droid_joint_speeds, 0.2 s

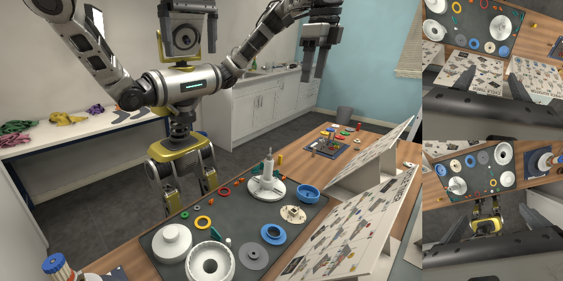R joints 160 31 -115 92 -32 106 -124, 311 -143 560, 0 0 -100, 0 -100 0, 110. L joints 140 16 -125 66 -41 97 -141, 477 127 484, -1 0 -100, -2 100 0, 70. Torso joints 457. Base. Camera 728 -448 578, -69 58 -44, 66 75 -3

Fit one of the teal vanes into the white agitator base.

[0.00, 0.00, 0.00, 0.00, 0.00, 0.00, 0.00, 0.00, 0.16, 0.55, -0.10, 0.95, 0.00, -0.24, 0.49, 0.69, 0.000, 0.000, 0.000, 0.00]
